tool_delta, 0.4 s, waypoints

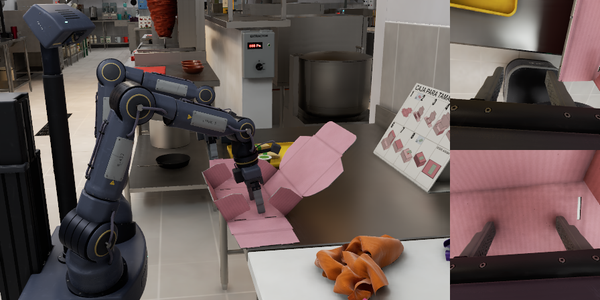R 79 549 1325, 21 98 4, 17 0 -98, 90. L -49 520 1631, 12 97 -19, 17 -21 -96, 61. Base. Camera 1366, -1 28 96, 100 2 0

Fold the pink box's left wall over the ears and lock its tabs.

R498501508500500500501 L500538490502500500501 B500500500
